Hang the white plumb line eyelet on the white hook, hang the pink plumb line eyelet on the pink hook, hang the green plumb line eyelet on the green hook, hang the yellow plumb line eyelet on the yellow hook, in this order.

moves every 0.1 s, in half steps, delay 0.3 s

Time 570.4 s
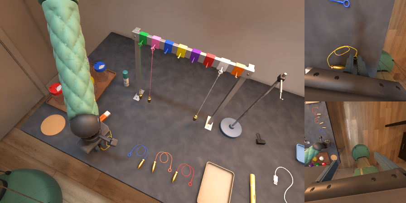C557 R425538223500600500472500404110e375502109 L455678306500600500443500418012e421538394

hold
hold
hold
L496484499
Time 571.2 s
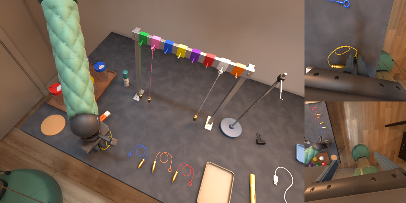C557 R426539223500600500472500404110e375502109 L455675306500600499443499418012e420536395

L484390524513516494500
L484390530515518495500
L482388534517518496500
L482388534519518495500
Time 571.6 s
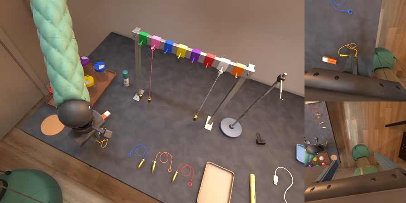C557 R425538223500600500472500404110e374502109 L453655309503600505437506423012e409529402

L482388534521518495500
L485388528520520497500
L487390523520520499500
L492398516520520497500
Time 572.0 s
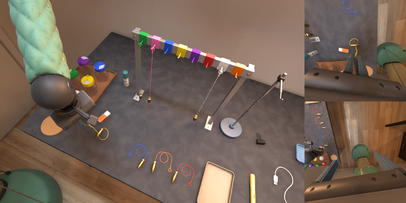C557 R425538223500600500472500404110e375502109 L450632316508598516428517433012e395519408

L494416509520518497500e487452478
L499434504520518499500e501454470
L502452501520518499500
L502466501520518499500
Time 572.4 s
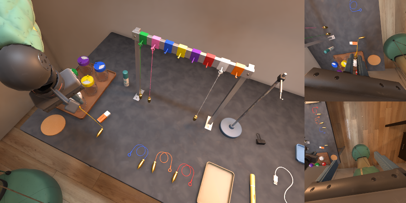C557 R425538223500600500472500404110e375502109 L448612320513595528420527447012e386509407

L500474500520518499500
L498474499519518501500
L498472499519516501500
L502470501519516501500
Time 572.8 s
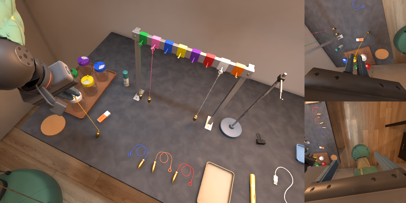C557 R426539223500600500472500404110e375502109 L449604321517590539413533462012e387500400

L508468501519516501500
L517462505521516502500
L525456508521516502500
L535454509521516502500e516484470
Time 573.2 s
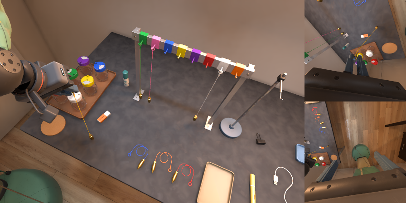C557 R425538223500600500472500404110e375502109 L450599321522585549409536478012e388492393

L542456512523516502500e528512489
L554466517522514504500e536514486
L564476519522514504500e538500470
L574482520522514504500
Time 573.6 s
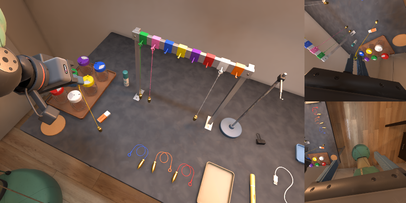C557 R425538223500600500472500404110e375502110 L458590323526577558407536494012e389489389

L580488521522516504500e545496455
L587492524522514504500e558528478
L593494526522514504500e562534479
L596496529522512504500e558518462
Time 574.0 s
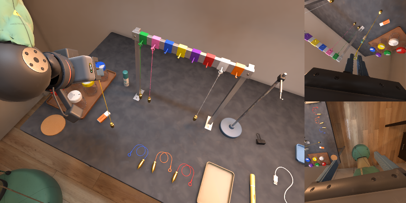C557 R426539223500600500472500404110e375502109 L473587328529569566406532508012e395488383

L596494529524512505500e558522462
L591494525524514505500e560536474
L584494522524512505500e554526467
L576492521523512507500e551520462
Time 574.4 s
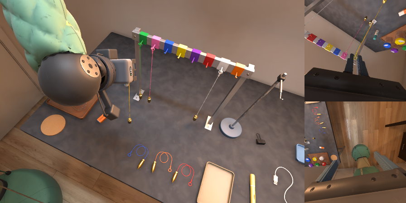C557 R426539224500600500472500404110e375502110 L494587334532559574405525521012e405493379

L567492516523512507500e551534473
L557492514523510507500e547530473
L551496513523510507500e543520461
L539494509523508507500e539520466
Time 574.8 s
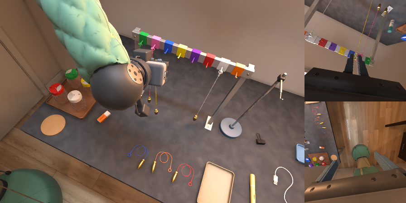C557 R425538223500600500472500404110e375502109 L510586338535548580407515532012e413498375

L528494505521508506500e538530480
L518494503515506506500e531526486
L510496502509504504500
hold
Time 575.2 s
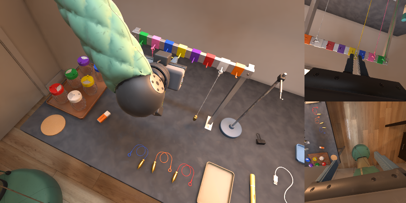C557 R426539223500600500472500404110e375502109 L520586341538537585408503539012e419502372

hold
L496494499
hold
hold
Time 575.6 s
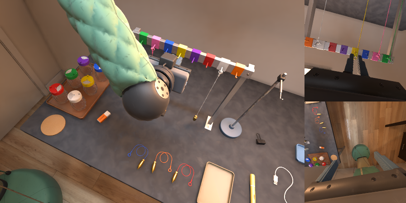C557 R425539223500600500472500404110e374502109 L521586341538534586409500541012e420503371

hold
hold
hold
hold
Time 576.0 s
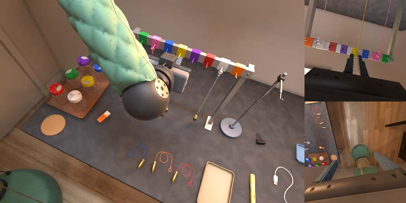C557 R425539223500600500472500404110e375502109 L521586341538534586409500541012e420503371

hold
hold
hold
hold
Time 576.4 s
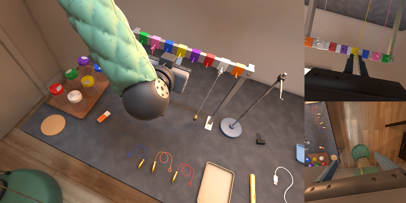C557 R425539223500600500472500404110e375502109 L521586341538534586409500541012e420503371

hold
hold
hold
hold
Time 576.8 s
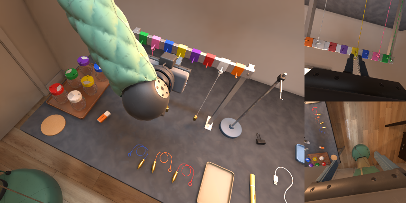C557 R425539223500600500472500404110e375502109 L521586341538534586409500541012e420503371

hold
hold
hold
hold
